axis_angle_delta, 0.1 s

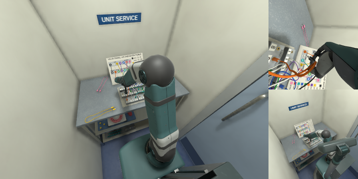R 638 51 187, 58 -46 -68, 63 78 1, 1, tips 18 36 106, 18 57 108, 6 46 63. Base. Head -19 47. Camera 15 148 740, 65 -22 -73, -32 -95 0

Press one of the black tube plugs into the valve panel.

position: 0.0 0.8 -5.3; rotation: -0.52 -0.05 0.85 2.1; gripper: 0.0; thumb: 0.1 0.9 -0.4; index: 0.2 -0.9 -0.5; middle: 0.0 0.0 0.0
base: 0.0 0.0 0.0
